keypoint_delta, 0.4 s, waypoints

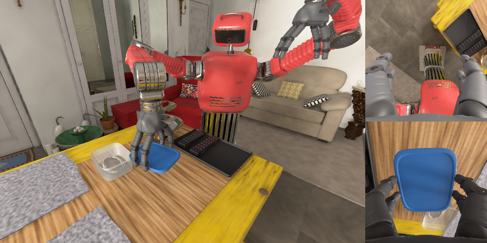R -82 310 424, 0 100 0, -50 0 -87, 110, tips 19 -64 148, 18 62 147, -18 62 147, -18 -63 147. L 408 28 614, 0 100 -1, -100 0 -3, 126, tips 18 74 147, 18 -74 147, -18 -74 147, -18 74 147. Camera 410, 1 43 91, 100 -1 0

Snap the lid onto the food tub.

R380498531511498477491500527t500530502i500453498m500452497r500549498 L500500500
